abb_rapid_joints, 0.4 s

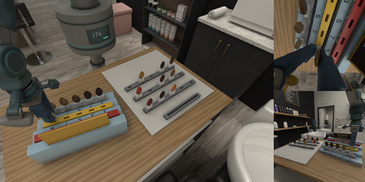R joints 37 61 74 0 45 68, 566 -407 102, 0 0 -100, 97 -26 0, 11. Torso joints 382. Base. Camera 954 -311 551, -52 40 -76, 59 80 2
MoveAbsJ [37.3,61.2,73.8,0.2,44.6,67.5], vmax, fine, tool0;
g_MoveTo 10.9;
Set_torso [382.3];
Set_base [0.0,0.0,0.0];

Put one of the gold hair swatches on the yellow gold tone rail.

MoveAbsJ [37.3,61.8,72.8,0.0,45.2,67.7], vmax, fine, tool0;
g_MoveTo 8.2;
